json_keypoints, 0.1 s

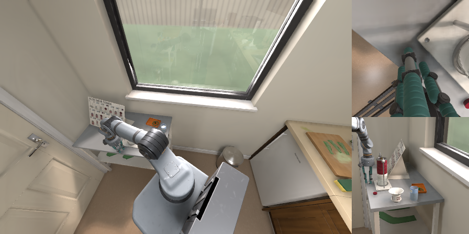R 667 12 21, 0 0 -100, 47 -88 -1, 30. Base. Camera -12 106 990, 40 -54 -75, -80 -60 0
{"arm": {"points": [667.5, 11.9, 141.2, 655.4, 34.6, 21.3, 678.7, -9.7, 21.0]}, "base": [0.0, 0.0, 0.000]}

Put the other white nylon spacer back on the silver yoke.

{"arm": {"points": [667.4, 10.8, 136.2, 659.9, 26.2, 16.2, 675.3, -3.0, 16.1]}}
